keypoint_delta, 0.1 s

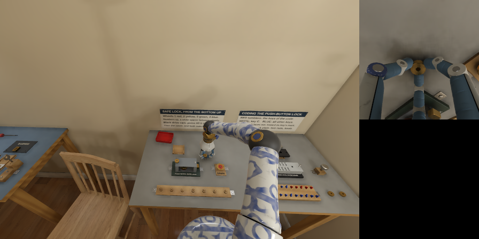R 168 790 581, 0 100 -1, 17 -1 -99, 21, tips 0 -20 146, 16 8 146, -16 9 147. Base. Camera 805, 0 64 77, 100 0 0

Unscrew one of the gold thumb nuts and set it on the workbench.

R500501500499499505500499496t500498500i501501500m499501500
